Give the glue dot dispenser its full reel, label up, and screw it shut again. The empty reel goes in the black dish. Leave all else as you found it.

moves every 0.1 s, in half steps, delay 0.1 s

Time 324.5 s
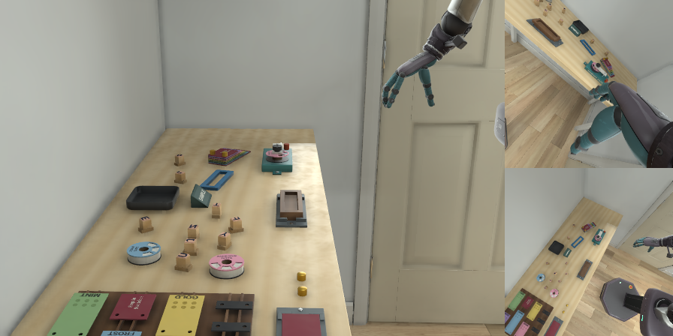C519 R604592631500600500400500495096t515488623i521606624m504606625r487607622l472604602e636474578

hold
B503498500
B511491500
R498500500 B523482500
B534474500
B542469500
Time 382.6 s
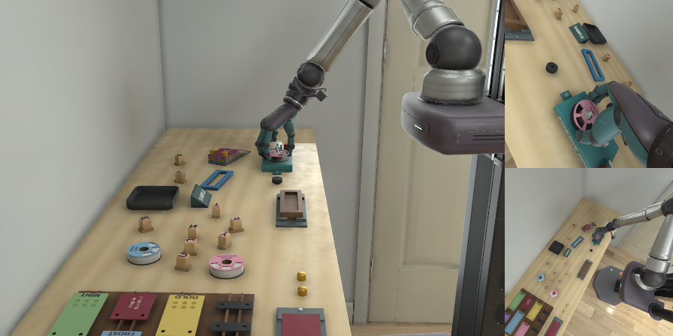C519 R515627633500600500411500455054t515510625i524580626m506579626r490540566l479539560e587503640

Rt500509500i500497500m500497499r500500497l500500498
Rt501514499i500494499m500496498l501500497
Rt501512499m500495498r500500497
R502496500t501512498i499493499m500492498r500500497l501501497
R502490500t500511499r500500497
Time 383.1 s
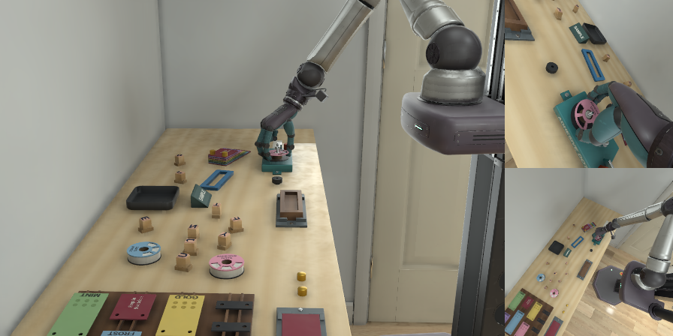C519 R515627633500600500411500455051t515513624i524578625m506579625r490540562l479540556e587503640

R502480500r500500497l500500498
R502470500r500500497l500500498
R502458500
R502448498i500495500r500501497l500501498
R490444490500498500500
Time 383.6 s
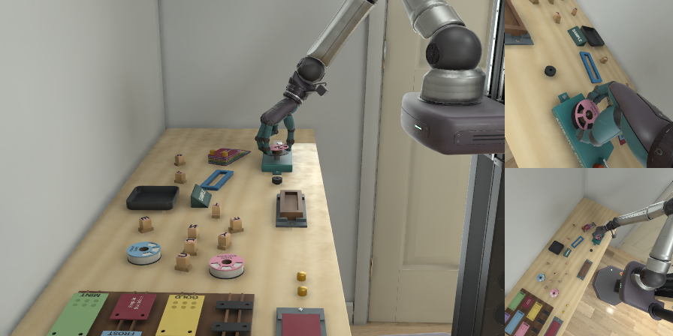C519 R515620633500600500411500455051t515513624i524578625m506579625r491540558l479540553e588498636

R472450473500496500500
R445462450500492500500t501511499r499501499l500501498
R421476430500492500500e433488463
R401486414500490500500
R391494406500490500500r500502499
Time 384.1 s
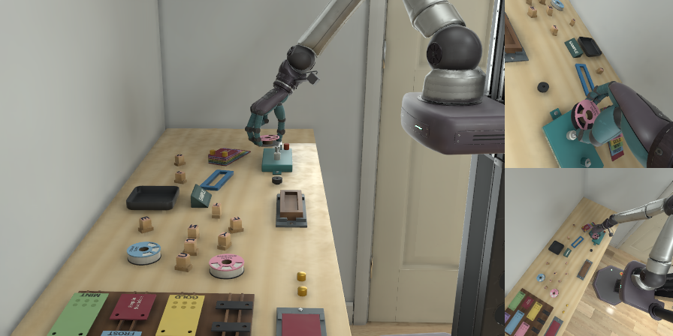C519 R502614622500600500413500450051t515513624i524578625m506579625r490541556l478542551e580494629

R388498400500490500500
R386498401500490500500
R386498401500492502500
R386498401500492502500
R386498401500492502500
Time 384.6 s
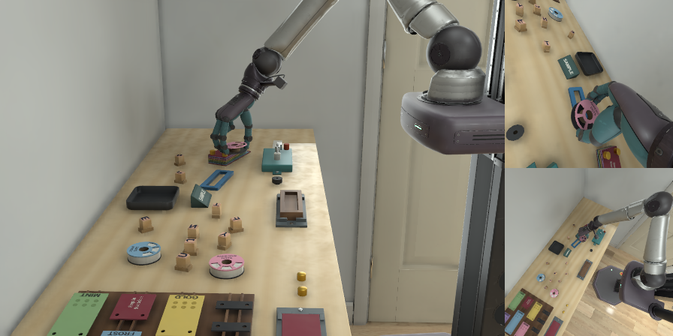C519 R482614605500600500416500446051t515513624i524578625m506579625r490543556l478542551e562497620

R386498401500490500500
R386498401500490500500
R386498401500490502500
R388498400500490502500
R388500402500490502500
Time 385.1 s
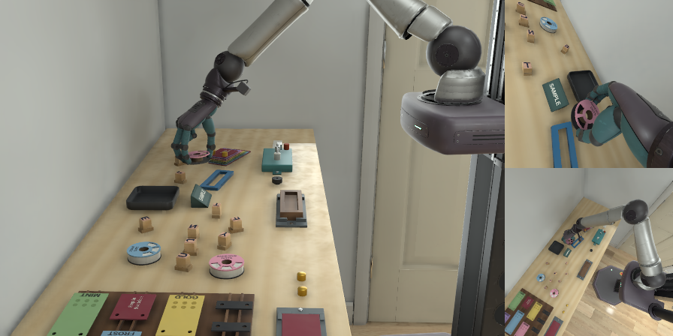C519 R457614584500600500420500440051t515513624i524578625m506579625r490543556l478542551e544504605

R393510405500490500500e423562414
R401526414500490500500t502511499i499495499
R423542430500492502500
R448550453500492502500
R472544475500492502500
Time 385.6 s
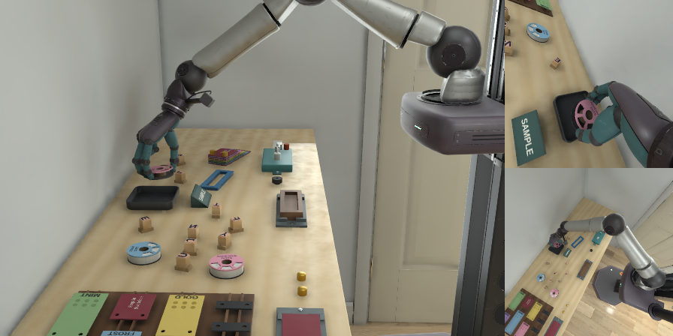C519 R441620571501600500424501435051t516512624i524578625m506579625r490543556l478542551e531517592

R490528490
hold
R502504500
hold
hold
hold
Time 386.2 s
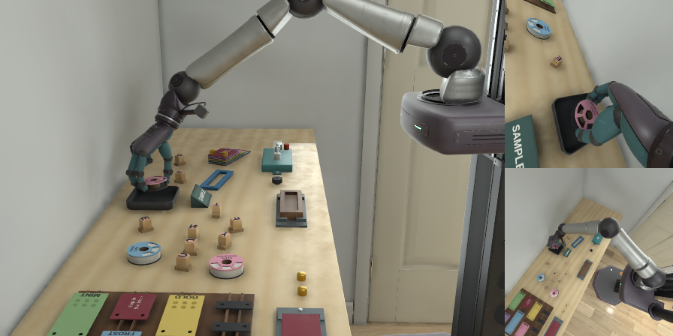C519 R439624569500600500426500433051t516512624i524578625m506579625r490543556l478542551e530521592

hold
R502498502
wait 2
R500512502
R501526504
R501538504
R500540502
R502532502t500512499
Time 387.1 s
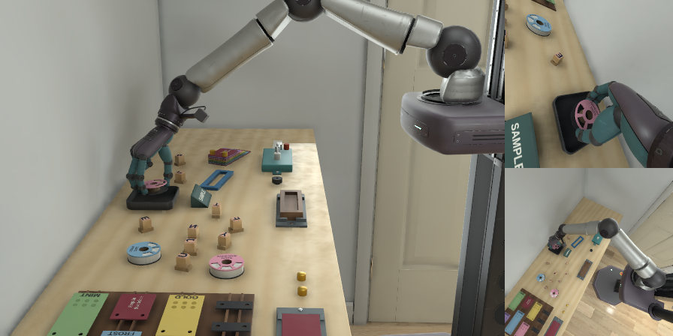C519 R439628570500600500426500433051t516512624i524578625m506579625r490543556l478542551e529525592

R502524500
hold
R502506500
hold
hold
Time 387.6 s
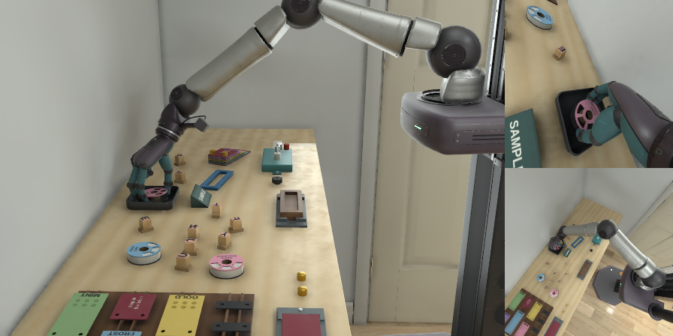C519 R439632570500600500426500433051t515512624i524578625m506579625r490543556l478542551e528527593

hold
hold
hold
hold
hold
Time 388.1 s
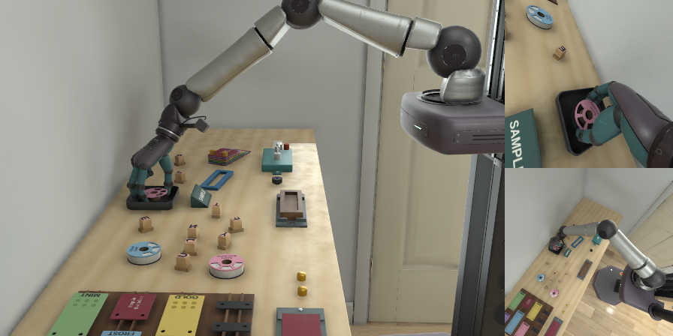C519 R439632570500600500426500433051t515513624i524578625m506579625r490543556l478542551e528527593

R502500500
hold
hold
Rt500506500i500498500m500496499
Rt500501500i500499500m500500501
Rt500498500i500502500m500502500
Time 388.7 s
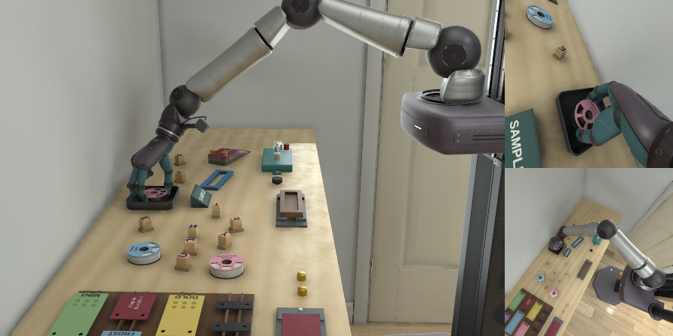C519 R439632570500600500426500433052t515512624i524578625m506579625r490543556l478542551e528527593

Rt500496500i500504500m500505500
Rt500490500i500512500m500512500r500499502l500499501
R502496502i500511500m500511500r500497503l501498505
R502488502t500495500i500507500m501510500r500499505l500499504
R502478500t501500500r500499503l501498504
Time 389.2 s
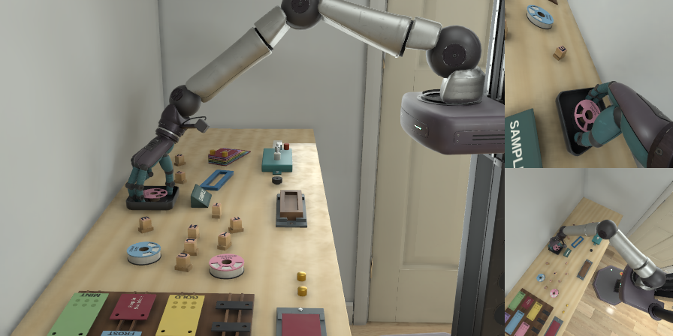C519 R439632570500600500426500433072t515502624i524590625m506590625r490541558l478540554e528527593

R502462500t500501500m501500500r500500502l500499504
R504448497m500498500r500500502l501499504
R507434493m500497500r500500502l500501503
R514430479r500500502l501500502
R527432452r500500502l500500501
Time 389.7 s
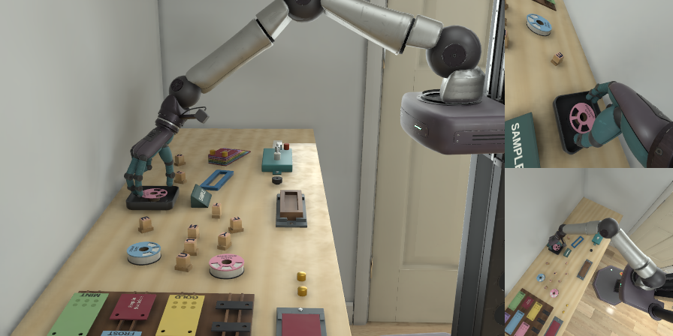C519 R439624569500600500426500433073t515503624i524591625m507591625r490541563l478539559e530519592

R544444424r500500502
R557462399r500500502
R564480385
R567490380r500499501
R569496378
